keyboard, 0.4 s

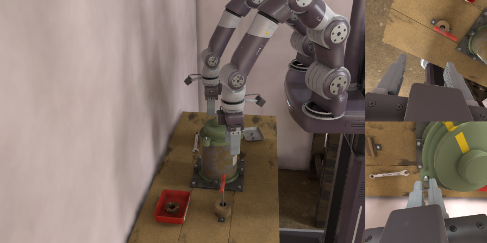R 81 731 1395, 0 100 0, 1 0 -100, 12. L 124 653 1024, 1 100 0, -9 0 100, 66. Base. Camera 1728, -2 48 87, 100 5 0

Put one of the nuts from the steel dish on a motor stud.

R> a2 f19 w1 x12
